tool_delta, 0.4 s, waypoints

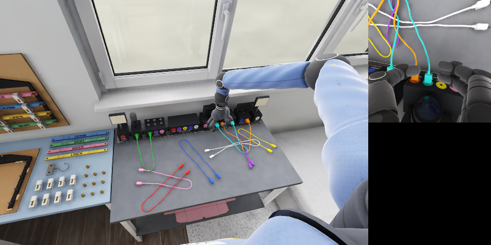R 263 890 750, 14 99 -1, -95 13 -28, 37, tips 0 -32 159, 15 26 160, -15 29 160. Base. Head -16 49. Camera 961, 3 75 66, 100 -4 0

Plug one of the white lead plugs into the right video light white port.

R545508476498495461495t500503499i500500500m500497500 B500500500
